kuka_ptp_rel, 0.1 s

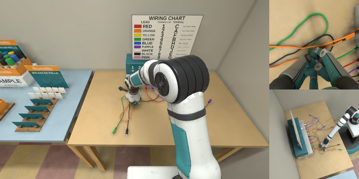R joints -22 29 106 -11 34 111, 594 190 856, 21 -3 -98, 16 -98 7, 13, tips 0 25 106, 7 -5 147, 3 8 147, 5 -9 126, 23 9 80. Torso joints 608. Base. Head 0 45. Camera 24 188 1557, 71 0 -71, 0 -100 0

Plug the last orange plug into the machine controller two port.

PTP_REL {A1 -0.04, A2 -0.78, A3 0.91, A4 0.03, A5 -0.13, A6 -0.45}
GRIP(19.4)
SET_index({index_x 0.3, index_y -2.9, index_z 1.0})
SET_middle({middle_x 0.4, middle_y 4.2, middle_z 1.0})
